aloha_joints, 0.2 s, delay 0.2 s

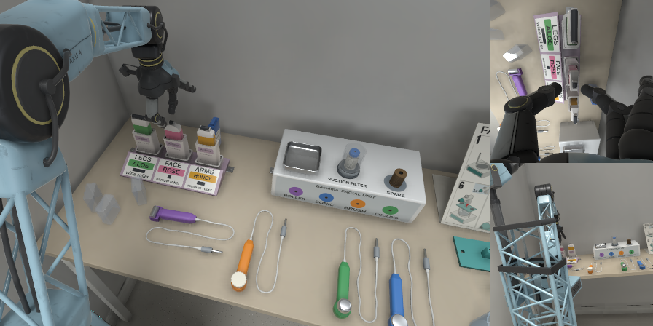R joints -26 22 1 92 -1 63 15, 666 312 211, 5 2 -100, 97 22 6, 35, tips 0 -30 175, 30 121 160, 0 28 178, -30 121 161. Torso joints 331. Camera 163 -264 831, 56 34 -75, 52 -86 -1
[-0.459, 0.384, 0.023, 1.608, -0.015, 1.092, 0.267, 0.23, 0.000, -0.030, 0.175, 0.030, 0.121, 0.160, 0.000, 0.028, 0.178, -0.030, 0.121, 0.161, 0.331]

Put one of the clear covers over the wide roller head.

[-0.474, 0.271, 0.083, 1.725, -0.053, 1.109, 0.752, 0.31, 0.000, -0.036, 0.176, 0.030, 0.124, 0.157, 0.000, 0.034, 0.178, -0.030, 0.125, 0.157, 0.331]
